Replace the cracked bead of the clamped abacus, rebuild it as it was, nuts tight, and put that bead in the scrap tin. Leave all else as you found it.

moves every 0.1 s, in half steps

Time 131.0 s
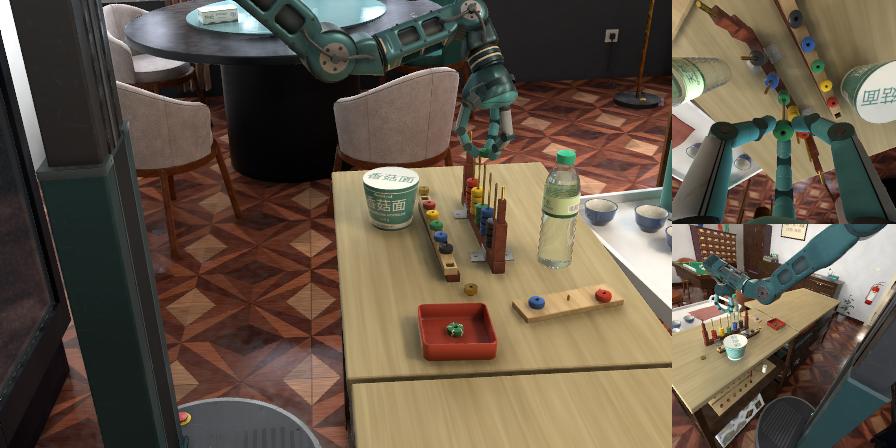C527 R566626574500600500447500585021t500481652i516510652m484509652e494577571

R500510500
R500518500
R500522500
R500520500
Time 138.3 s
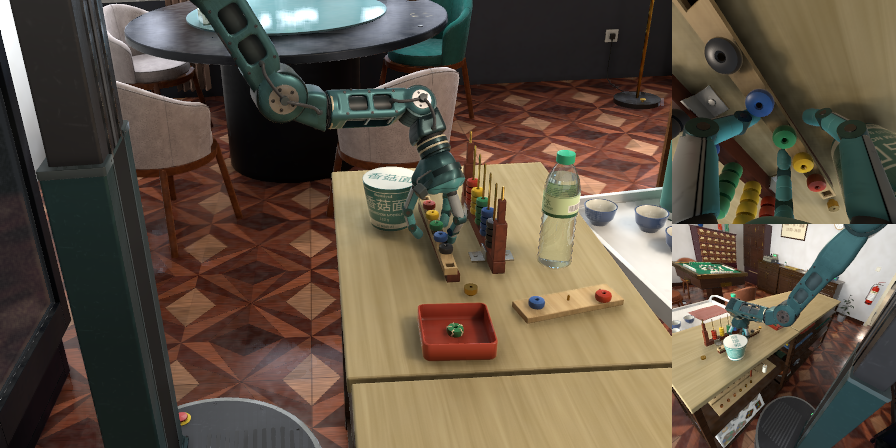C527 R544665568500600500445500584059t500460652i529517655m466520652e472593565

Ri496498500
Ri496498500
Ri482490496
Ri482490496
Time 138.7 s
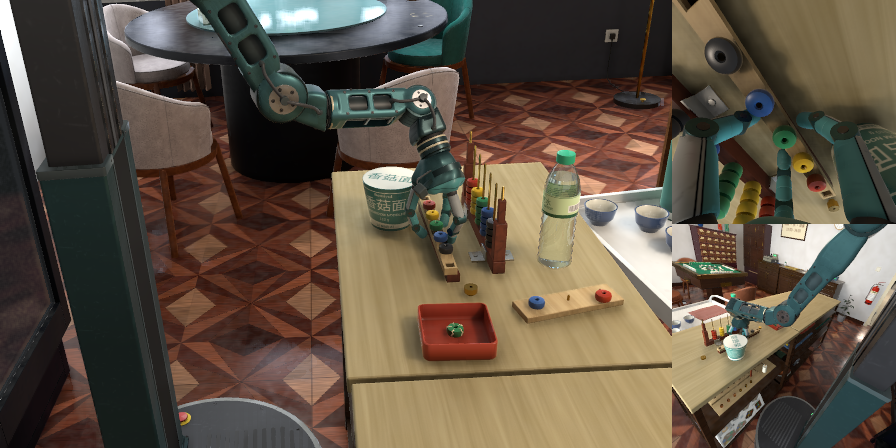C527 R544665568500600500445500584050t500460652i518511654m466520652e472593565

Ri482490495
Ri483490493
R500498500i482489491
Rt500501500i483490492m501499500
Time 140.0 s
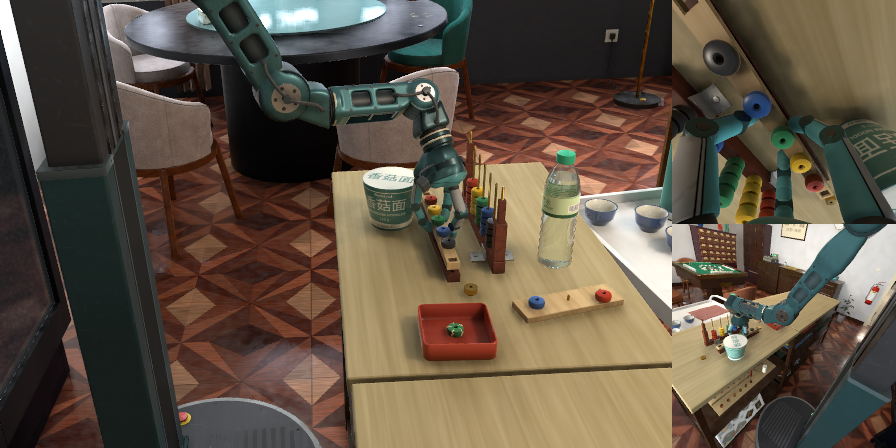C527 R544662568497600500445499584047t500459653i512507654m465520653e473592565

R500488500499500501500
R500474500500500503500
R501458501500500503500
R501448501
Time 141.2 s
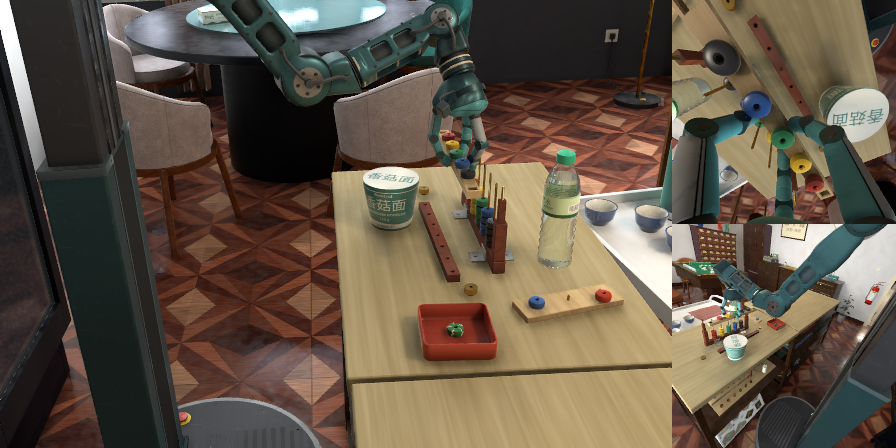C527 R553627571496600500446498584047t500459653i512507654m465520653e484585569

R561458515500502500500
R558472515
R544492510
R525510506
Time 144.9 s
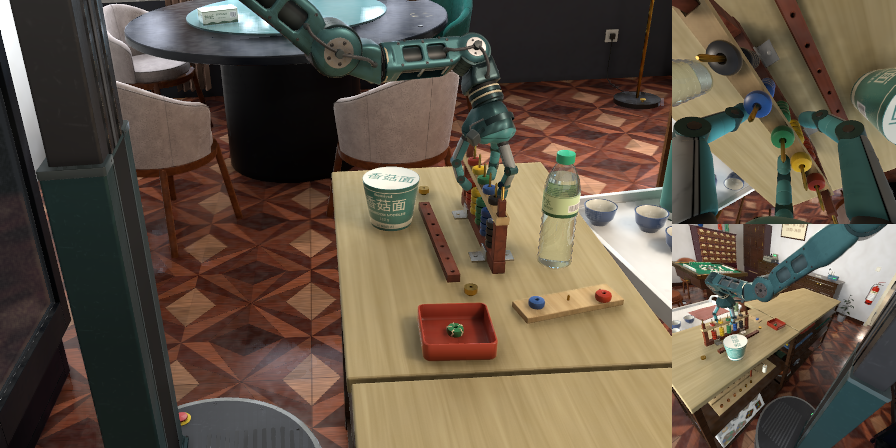C527 R566643574496600500447498585069t500450653i525514653m457525652e496575572

hold
hold
hold
R500482500
R500462500
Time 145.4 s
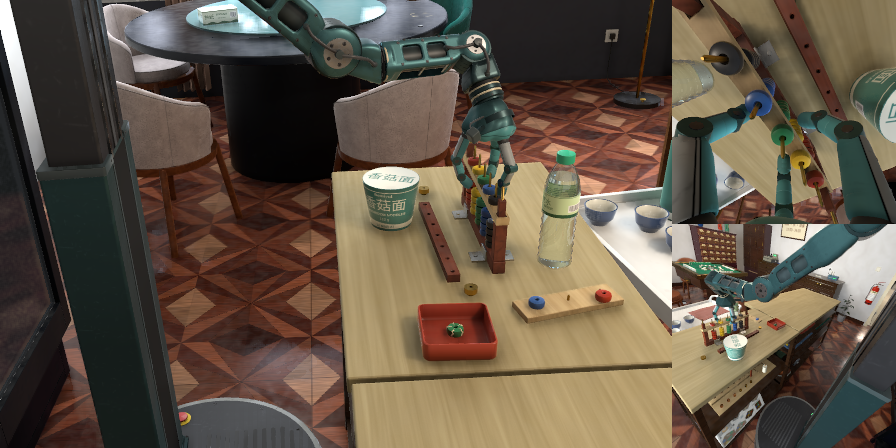C527 R566641574496600499447498585067t500452653i524514653m458525652e496575572

R500442500
R500436500
R500440500
R500456500
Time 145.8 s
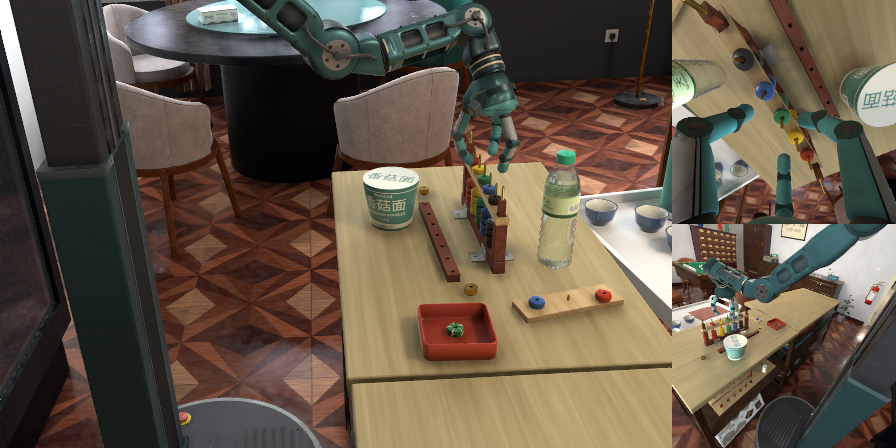C527 R566628574496600500447498585067t500452653i524514653m458525652e495576572

R500476500
hold
R500498500
hold
R496498499t500503500i504502500m502499500
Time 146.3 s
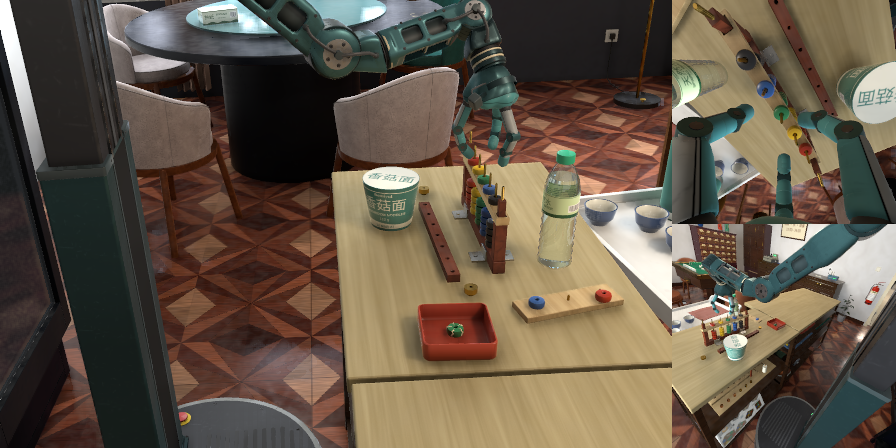C527 R566626574496600500447498585066t500452653i524514653m458525652e495576572

R477492494t500509500m507496500
R456492487t500512500m510494500
R436516482500500497500t500512500m510494500
R428550479t500506500m509495500
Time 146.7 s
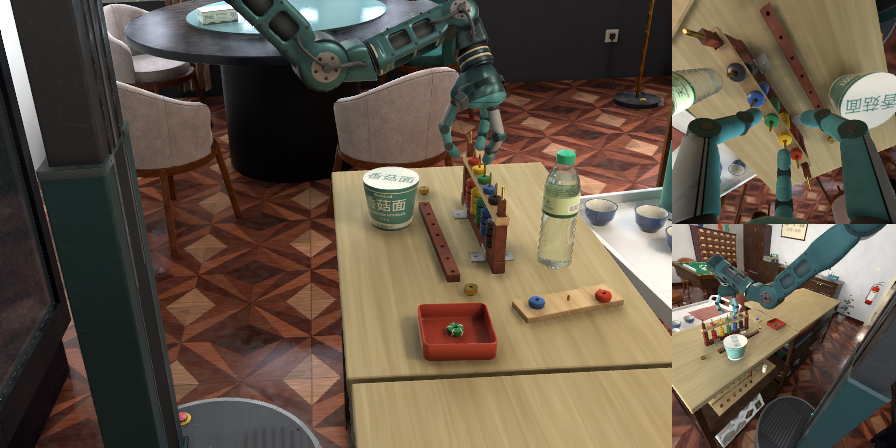C527 R558626572497600500447499585054t500464653i527516653m466519653e488582570

R439582482500498497500t500504500m504497500
R460600489i498499499
R473610493500498497500i500500499m501499500
R482606496
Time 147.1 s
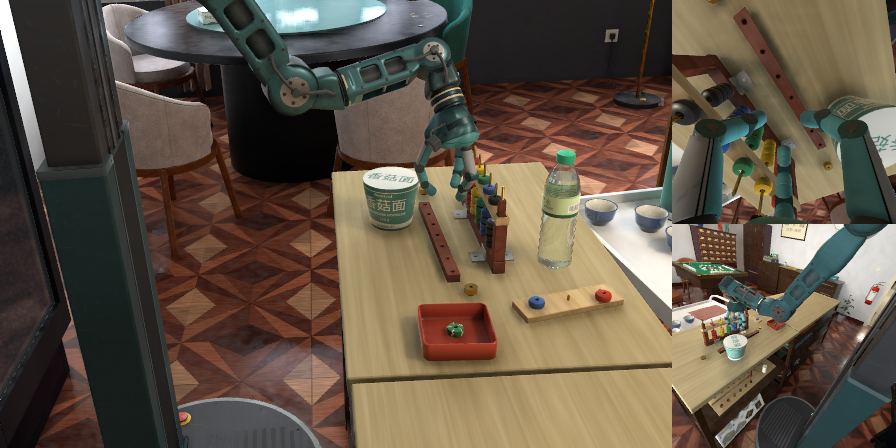C527 R548646569499600500446500584048t500468653i527515652m471517652e476590566

R486588497500500497500
R492566497
R496534499
R499510499
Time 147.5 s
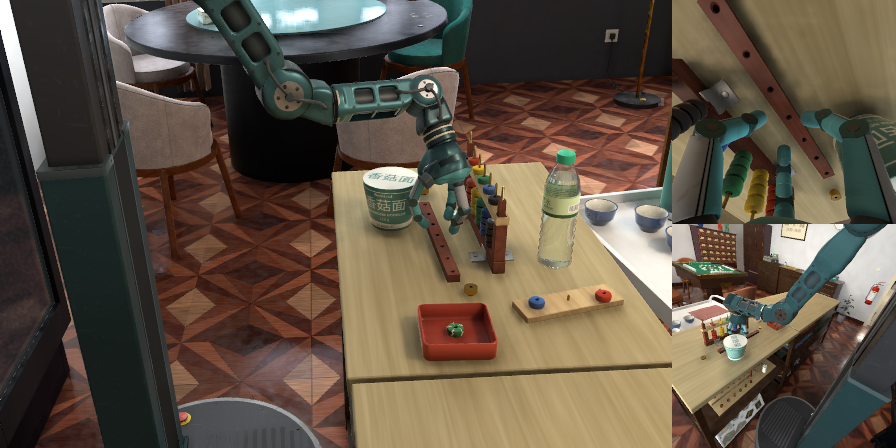C527 R546660568500600500446500584048t500468653i527516652m472516652e474591566

R500500500
hold
hold
R500510500500496500500
R499520501500494500500
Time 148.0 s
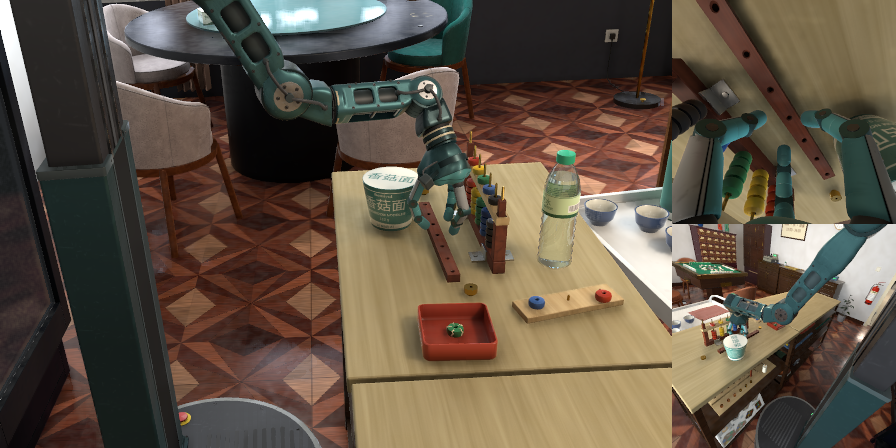C527 R546661568500600500445500584048t500468653i527516652m472516652e474592566

R497526500
R500526500
R500526500
R500522500
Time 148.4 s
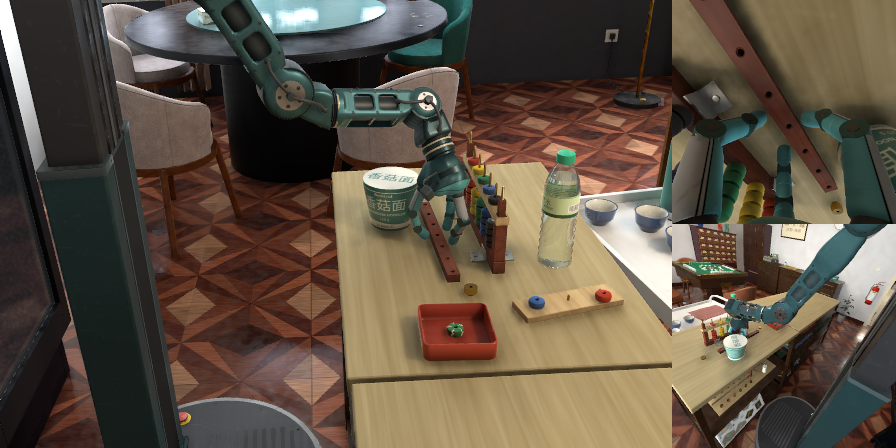C527 R546666568500600500444500583048t500468653i528516652m472516652e475591566

R500514500
hold
hold
Rt500503499i498499500m502499500
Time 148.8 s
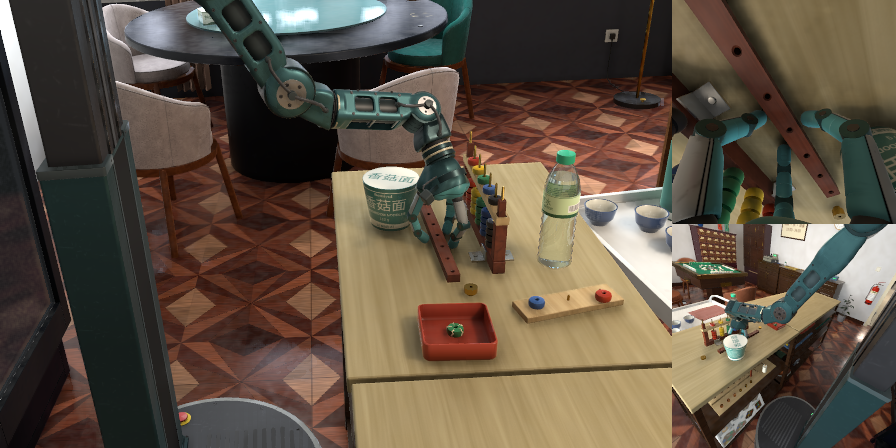C527 R546668568500600500444500583047t500468653i527516652m472516652e475591566

Rt500509499i493496500m507496500
Rt500511500i491495500m510494500
Rt500501500i498499500m503498500
Rt500502499i495497498m505497498
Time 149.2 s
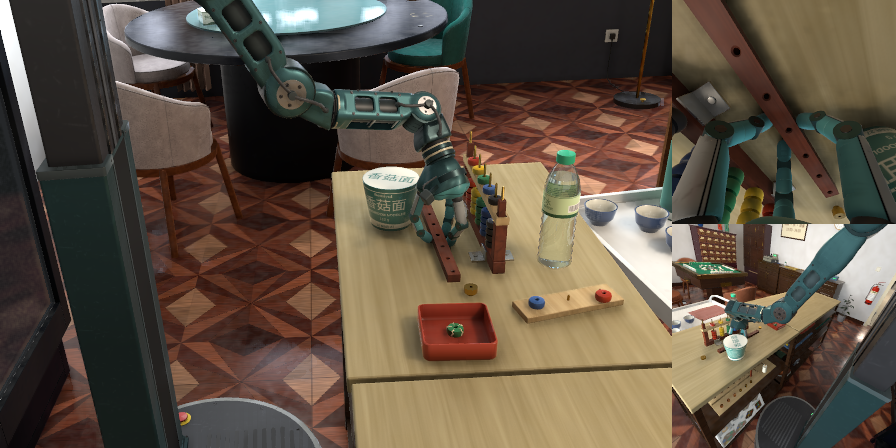C527 R546668568500600500444500583034t500475652i522513652m479512652e475591566

Rt500505497i491495496m507496496
Ri491495496m508496496
Rt500507498i490494496m508495497
hold
hold
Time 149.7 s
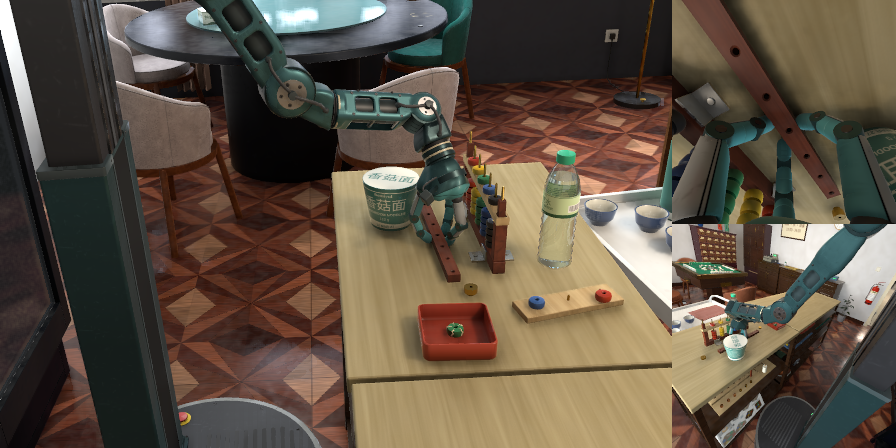C527 R546668568500600500444500583027t500479651i522512651m482510650e475591566

hold
R500492500t500505497i488493495m507496496
R500482500t500507497i486492494m509495496
R500476500
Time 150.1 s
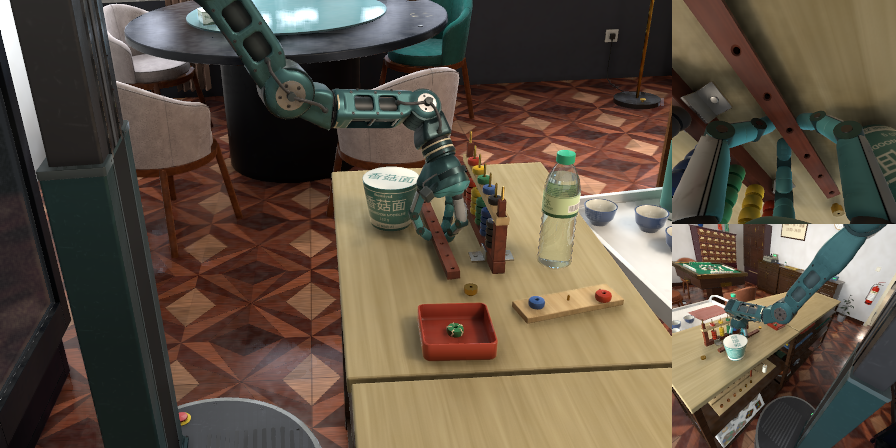C527 R546666568500600499444500583025t500481650i522513652m484509650e475591566

R500470500
R503454500
R507434501i485491493m508496496
R513416504
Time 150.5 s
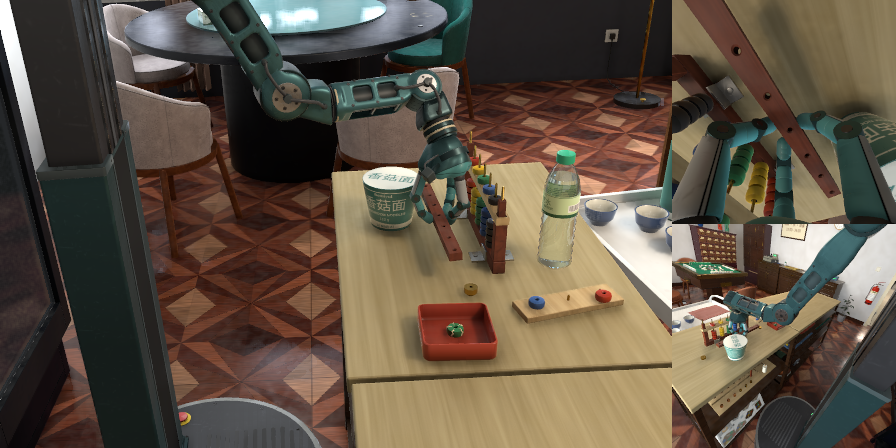C527 R547655568500600500444500583025t500482650i522513652m484509650e473592566

R520406506
R531404508500502500500
R541406510
R548410511501502501500
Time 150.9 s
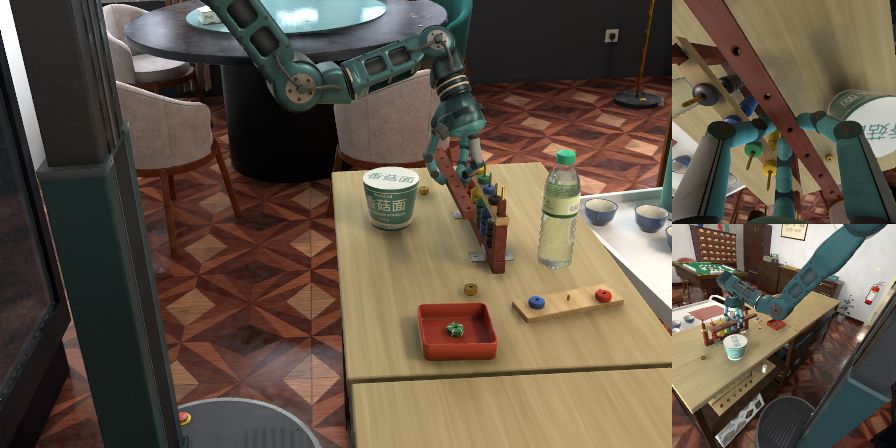C527 R554635570500600500445501583025t500482650i522513652m484509650e479589567

R554412514501502501500
R559420514
R561432515500502500500
R547472513
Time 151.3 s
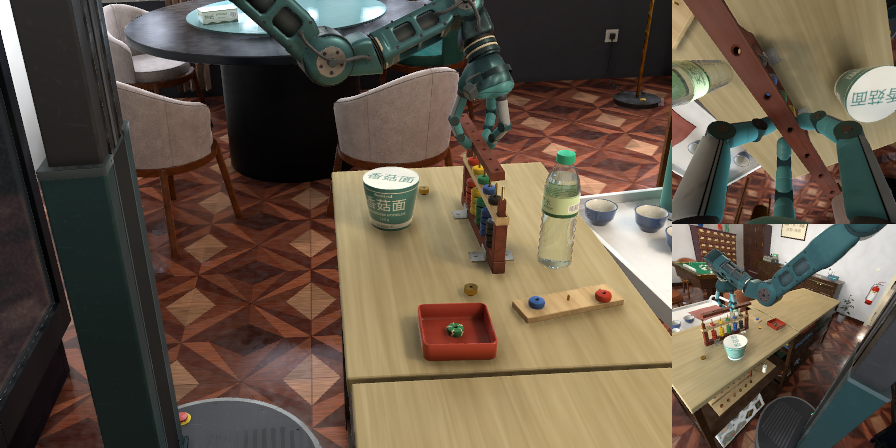C527 R566620573500600500446500584025t500482650i522513652m484509650e493578571

R531508508500502500500
R511520503
hold
hold
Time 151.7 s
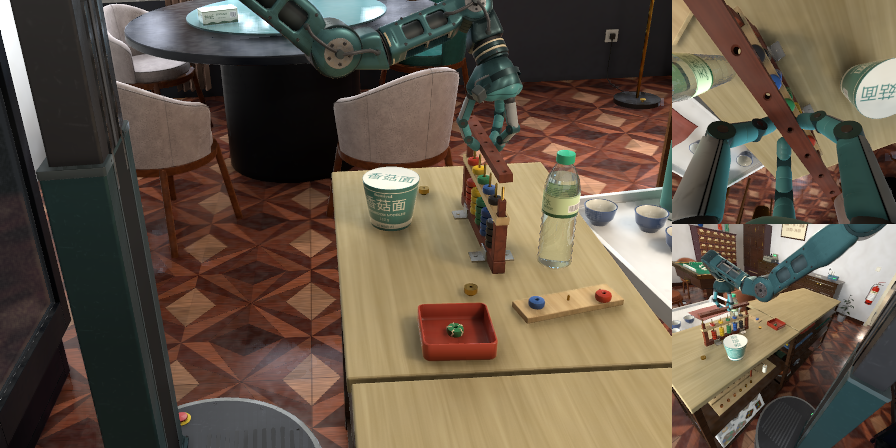C527 R568623574500600500446500584025t500482650i522513652m484509650e496575572

R500498500
hold
hold
hold
R501506501500502500500
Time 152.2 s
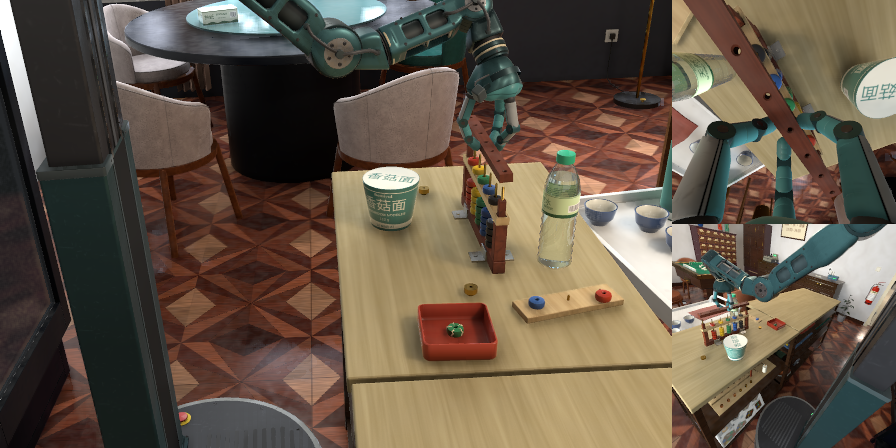C527 R568623574500600500447500585025t500482650i522513652m484509650e496575572

R503514500
R503518500499502499500
R500518500
R499518501
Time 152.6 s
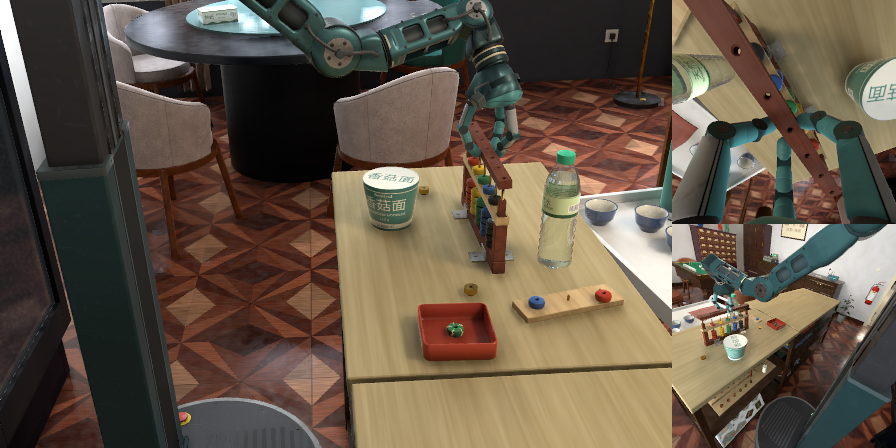C527 R569626574500600500448500585025t500482650i522513652m484509650e496575572

R500518500
R500518500
R500518500
R500520500
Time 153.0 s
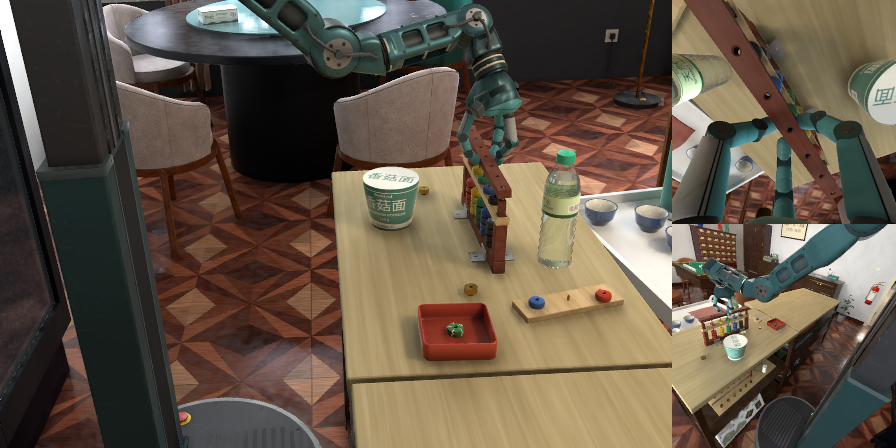C527 R569630574500600500448500585024t500482650i522513652m485509649e496575572

R500518500
hold
hold
hold
Rt500503498i486492494m506497497
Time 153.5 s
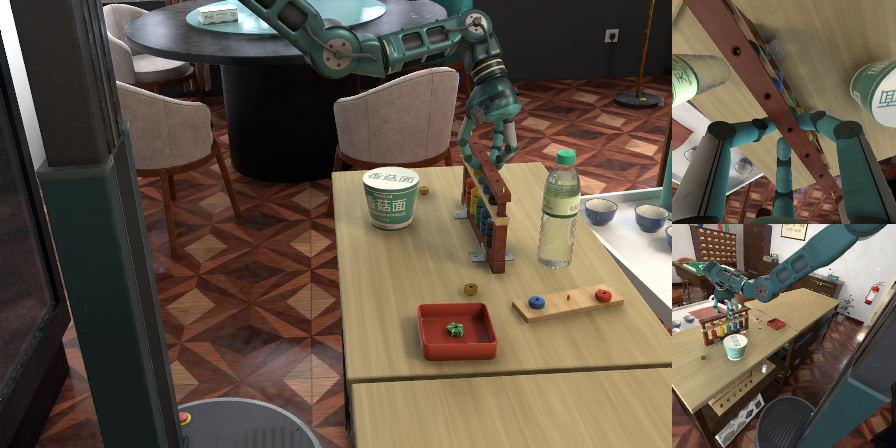C527 R569632574500600500448501585024t500482650i522513652m485509649e495575572

Rt500498500i493496497m499500500
R500500500t500491502i500500499m492504502
Rt500490503i503502500m490506503
Rt500491503m490506503
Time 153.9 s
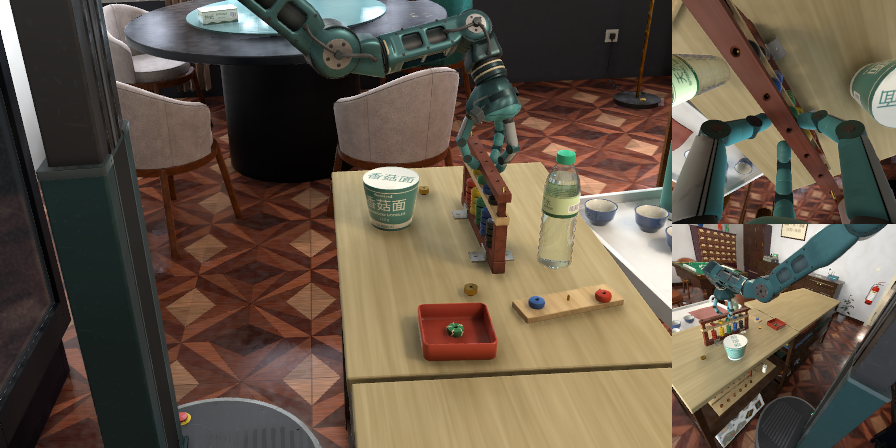C527 R569632574500600500448501585038t500473652i524514652m477513652e495576572

Rt500496501i503502501m495503502
R501488499i501501500m499501500
R500468500
R494458511500496500500
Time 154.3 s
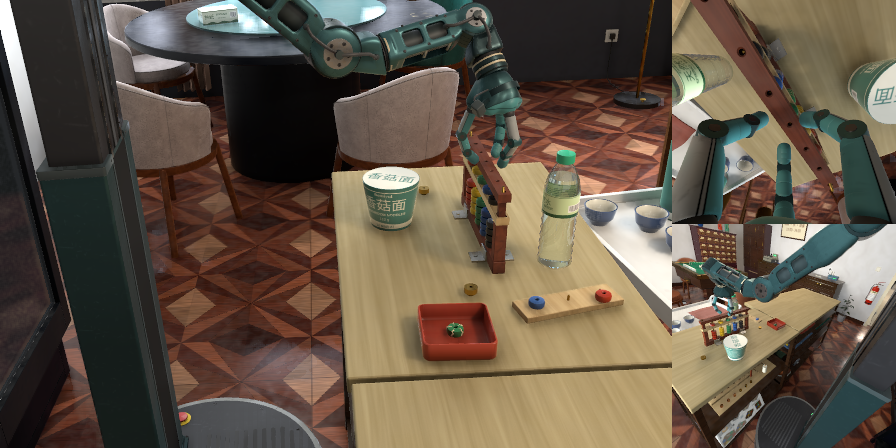C527 R569628574501600500448501585042t500470653i526515652m474515652e496575572

R480468534501490501500
R469484559500482503500
R461494576499474501500
R455500588500468500500
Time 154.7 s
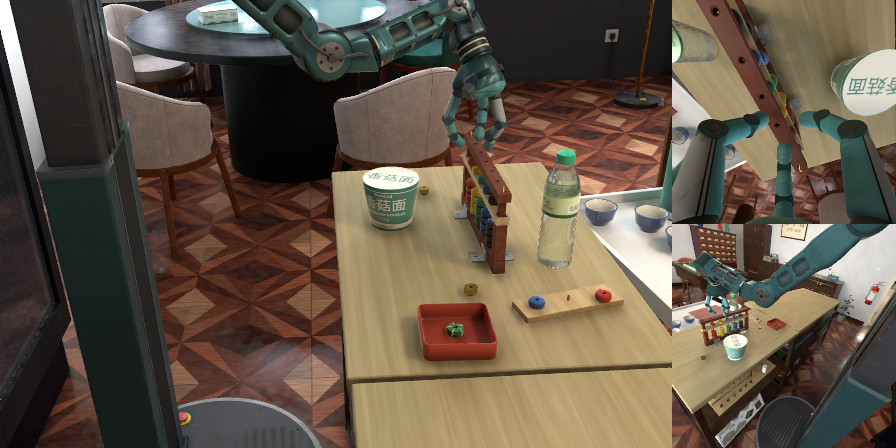C527 R562625587500600499436500576042t500470653i526515652m475515652e491578576

R452506593500468500500
R454514595500470500500
R454522595500470500500
R455532591501470501500
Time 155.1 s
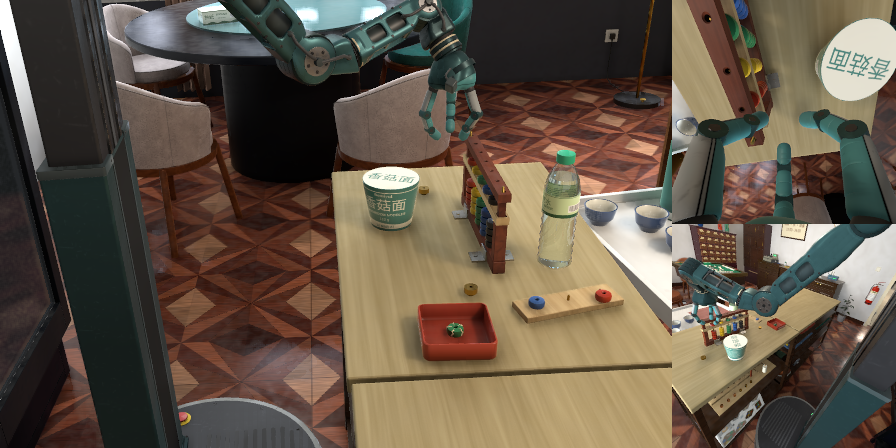C527 R552628607500600499420501560042t500470653i526515652m475515652e483582583

R455542588501468501500
R461558576501468501500
R468574561500466500500
R477588542501466499500
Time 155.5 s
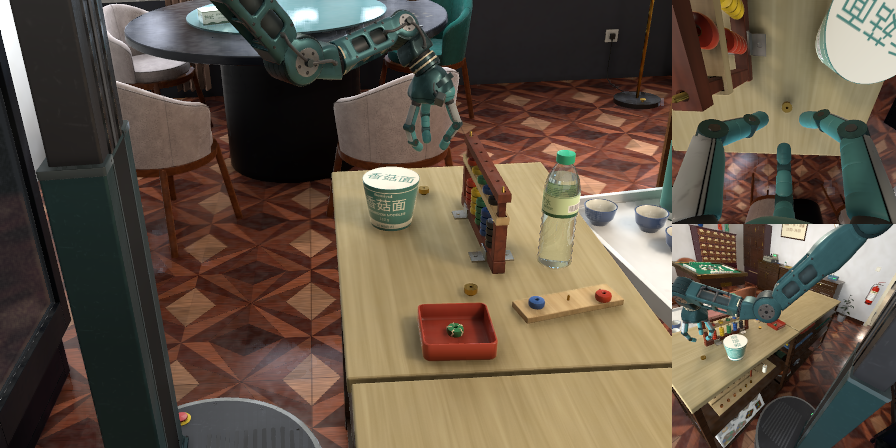C527 R545641621500600499408500539042t500470653i526515652m475515652e478583587

R487598527503466500500
R493592516503472500500
R497574506501480499500
R499548501501488499500
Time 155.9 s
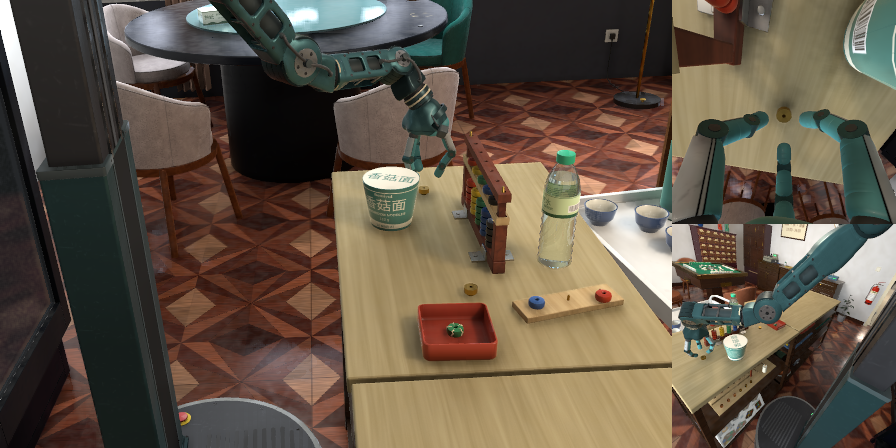C527 R543659624500600499402500522042t500470653i526515652m475515652e477584588

hold
R500504500500498500500
hold
hold
hold
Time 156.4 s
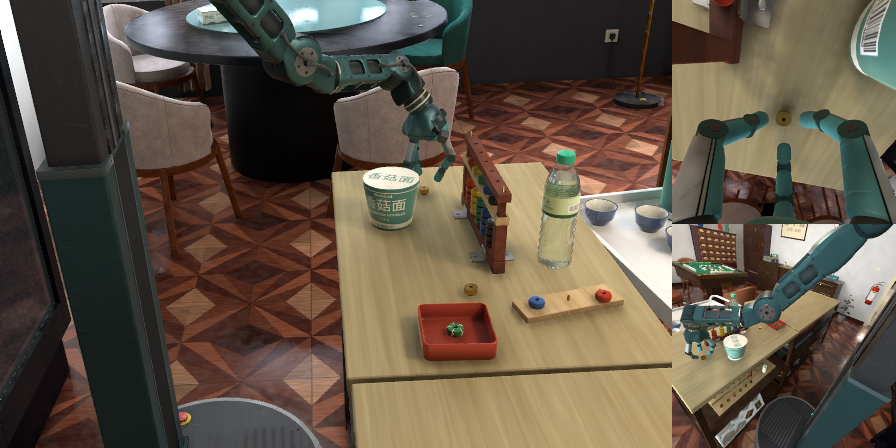C527 R543660624500600499402500520042t500470653i526515652m475515652e477583588

R500510500t500501500
R500522500t500504499i496498499m504497499
R500526500t500502500i499499500m501499500
R500526500t500502500i498499500m502499500
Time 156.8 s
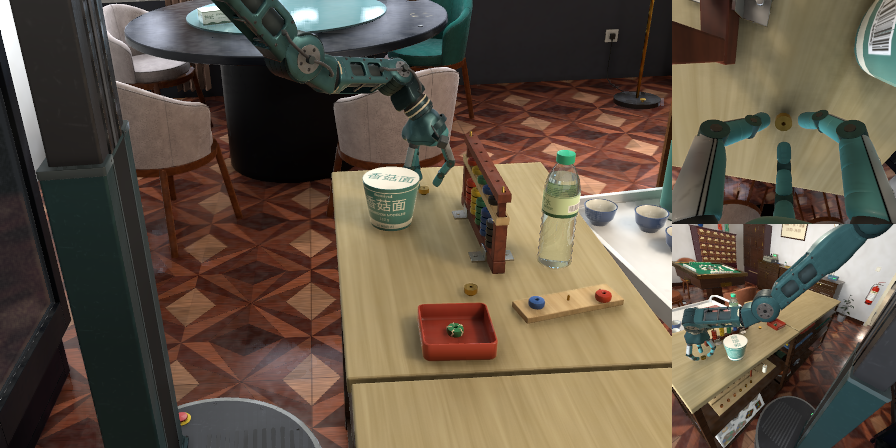C527 R543664624500600499402500521038t500473652i524514652m477514652e478582589

R500524500t500506498i493496498m507496498
R500522500t500501500i500500501m501500500
Rt500504499i495497499m505497499
Rt500497501i502501501m497502501
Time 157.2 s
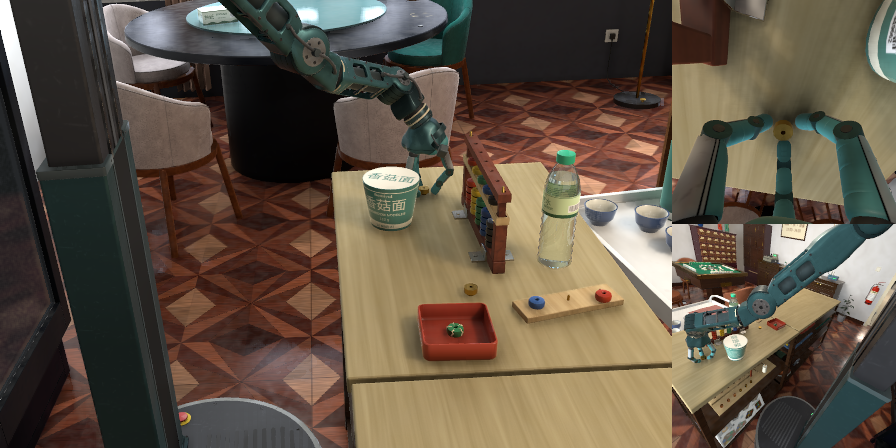C527 R543668624500600499402500521031t500476652i521512652m480512651e481580591

Ri502501501
R500500500m497502501
hold
hold
Rt500502500i498499500m502499500
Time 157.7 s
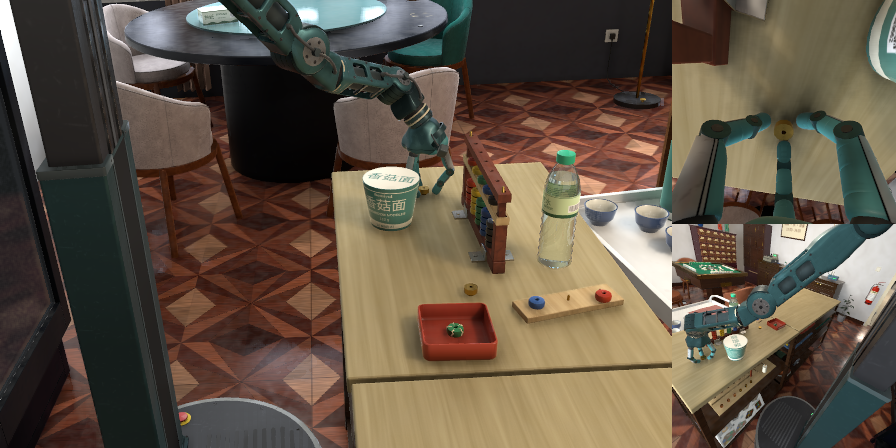C527 R543668624500600499402500520036t500473652i523513652m478513652e481579591

Rt500508500i493496500m506496500
Rt500507500i495497500m505497500
Rt500503499i495497498m505497498
Rt500505498i492496497m507496497
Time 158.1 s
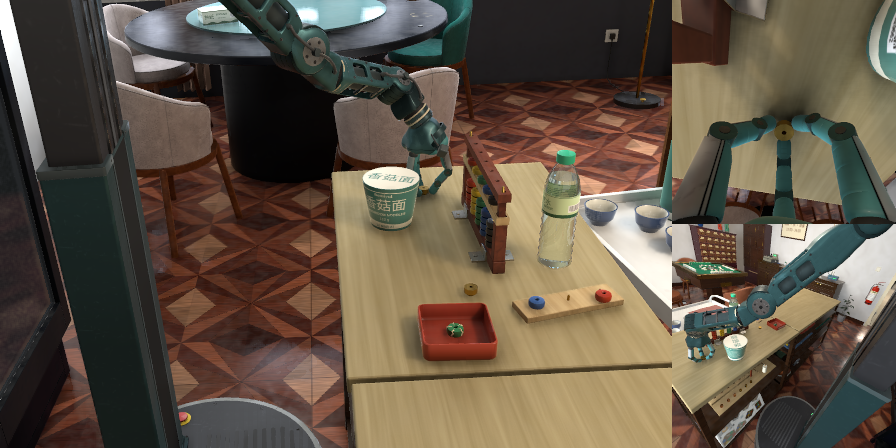C527 R543668624500600499402500521022t500480652i517510652m483510651e481579591

Rm507496497
hold
hold
R500482500
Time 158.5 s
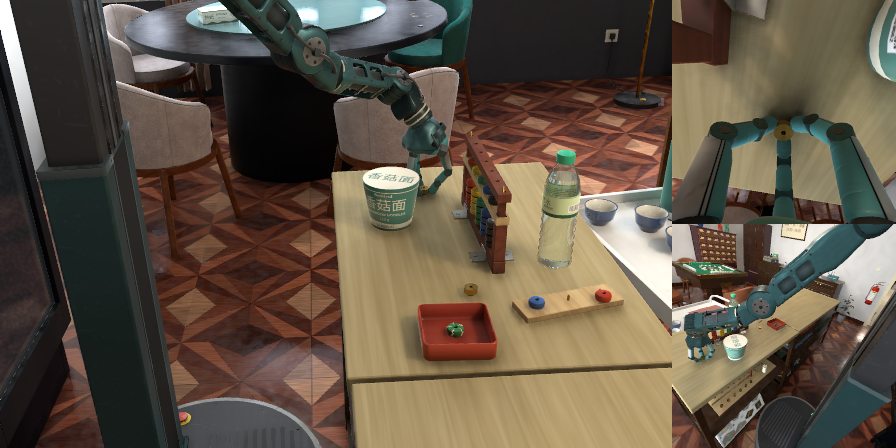C527 R543668624500600499402500521019t500481652i515509652m485509651e481579591

R500464500
R503446497500496500500
R507434493500490500500
R516420487500484500500
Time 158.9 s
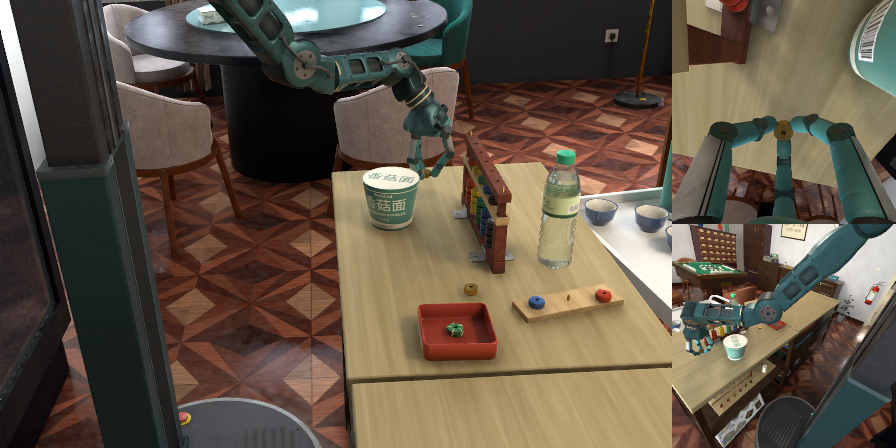C527 R544656624500600500401500516019t500481652i515509652m485509651e476584587

R525412480500480500500
R535408476501478501500
R538410473501476501500
R542412472500474500500
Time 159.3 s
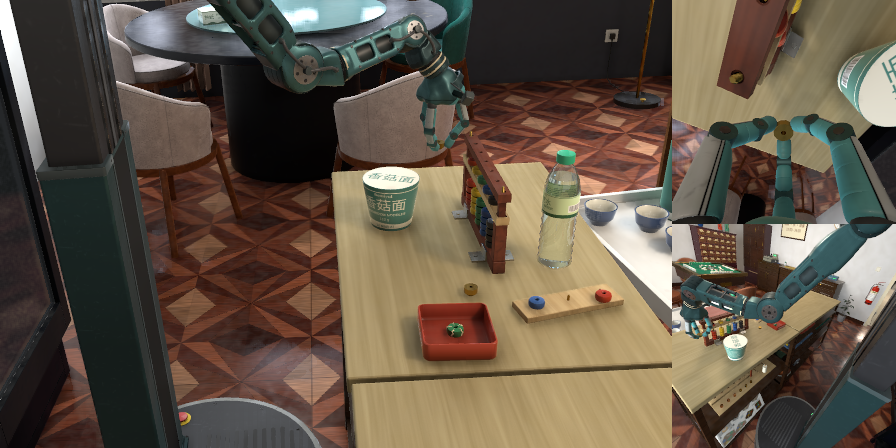C527 R551637619500600501400500500019t500481652i515509652m485509651e478585583

R544416467499474501500
R551424463499476501500
R555438459500480500500
R549470465500484500500
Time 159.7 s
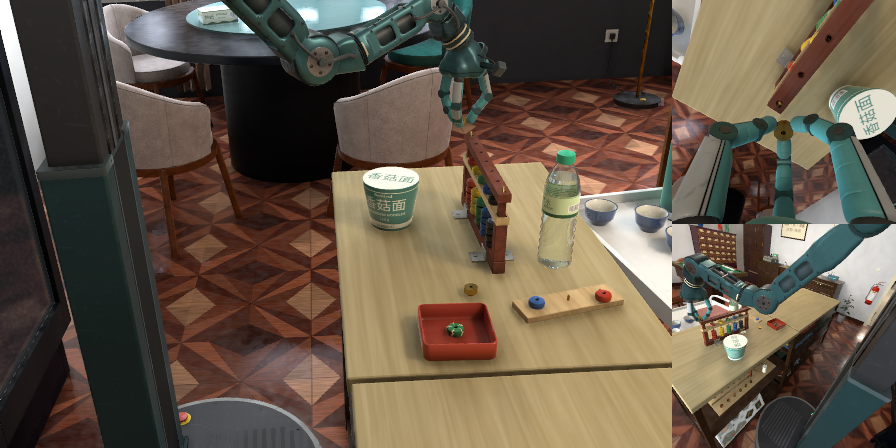C527 R562622611500600500401500484019t500481652i515509652m485509651e486581580

R537500474500488500500
R520510486500492500500
hold
hold
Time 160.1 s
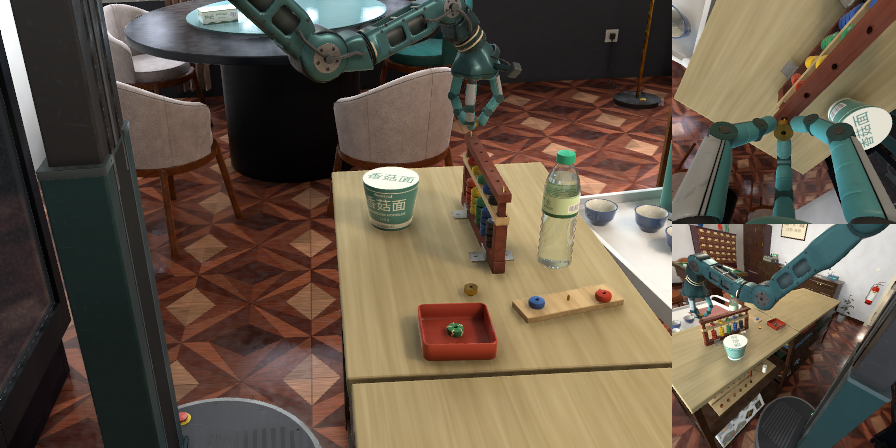C527 R565623608500600500402500479019t500481652i515509652m485509651e489579579

hold
hold
hold
R500508500
R499514499
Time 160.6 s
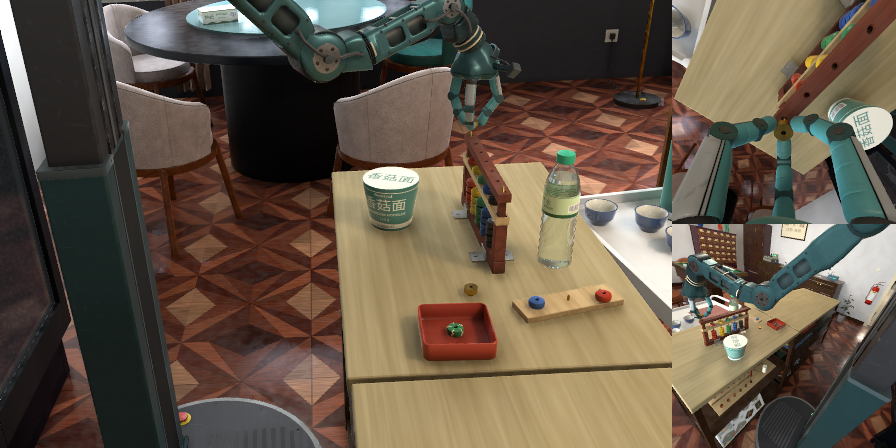C527 R565624609500600500402500479019t500481652i515509652m485509651e489579578

R499516499i494496497m504497499
R500512500500502500500
R500508500500510500500
R500506500500518500500
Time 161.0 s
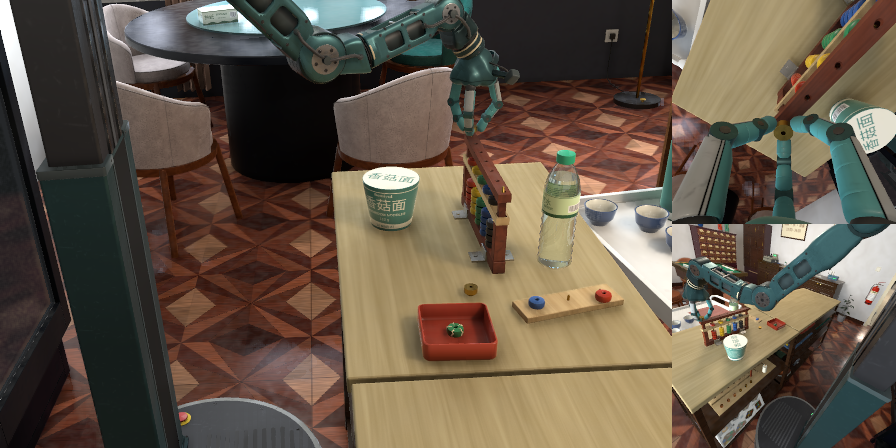C527 R565627608500600500402500481019t500481652i515509652m484509652e488580579

R500502500500528500500
R501500501499534499500
R501500501499536499500
R500500500500536500500
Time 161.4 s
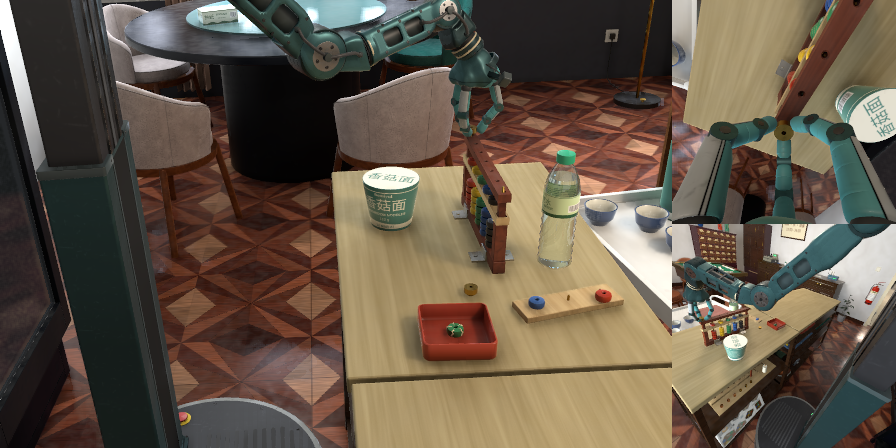C527 R565627608500600500400500504019t500481651i515509652m484509652e489579581

R500500500500536500500i495497497m505497497
R501500501500536500500
R501500501500536500500
R500498500500534500500
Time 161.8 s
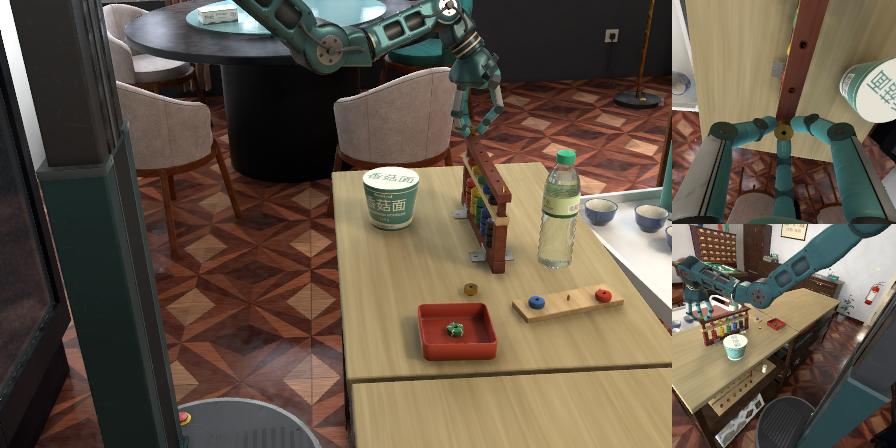C527 R565627609500600500404500530019t500481651i516509651m485509651e490576583

R501498499499522499500
hold
hold
Rt500502499i496497498m504498498
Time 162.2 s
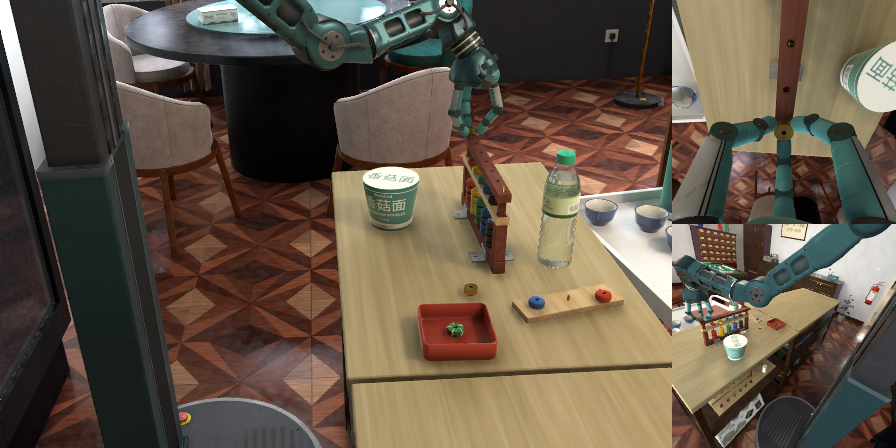C527 R565627608500600500408501539020t500482651i516509651m484509651e491575584

Rt500501500i499499500m501499500
R500500500t500499500i501500500m499500500
Ri501501500m499501500
R500500500t500498500i501501500m498501500
Rt500497500i502501500m498501500
Rt500494500i505503500m495503500
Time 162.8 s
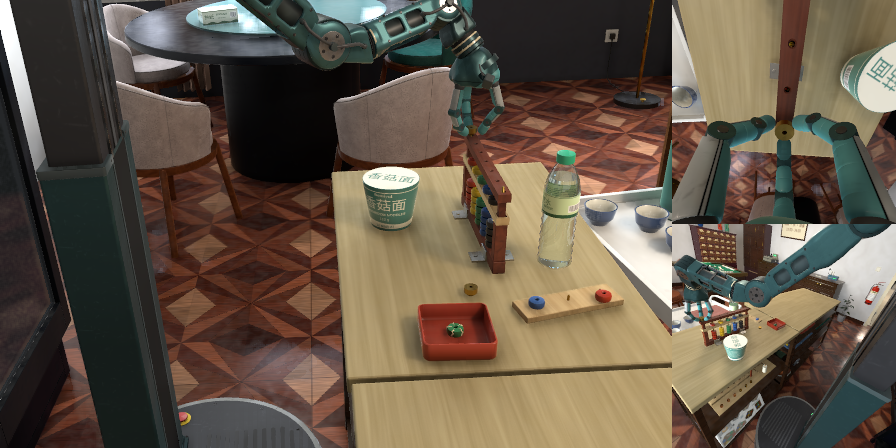C527 R565627608501600500408501539026t500478652i518510652m482511652e491575584

Rt500492500i507504500m493504500
hold
Rt500496501i504502501m496502501
Rm498501501
hold
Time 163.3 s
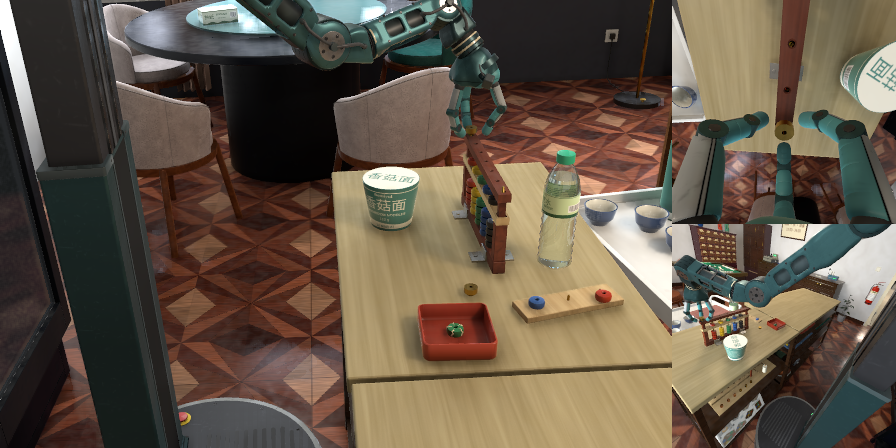C527 R565627608500600500408501539041t500470653i525514653m475514652e491575584

R499500504
R493502530i501500500
R486502554
R477502540
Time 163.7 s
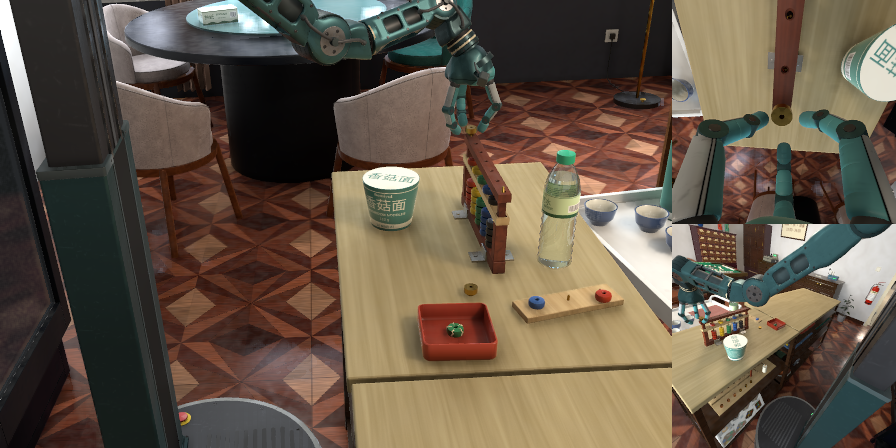C527 R563627615500600500408501538042t500470653i526515653m475515653e491574587

R476500507
R489500480501500501500
R503500469
R500502463
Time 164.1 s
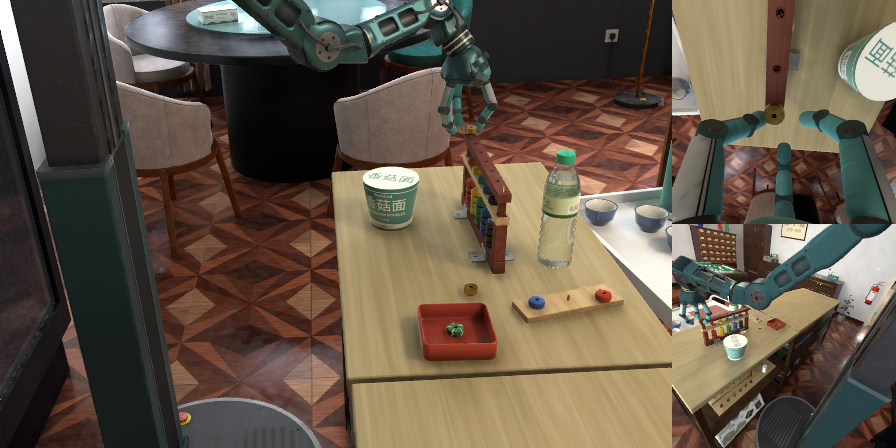C527 R562627613500600500408500538044t500468653i526515653m475515653e488576586

R486502460499502501500
R472500472t500503499
R465500487t500505498
R462500510t500506498
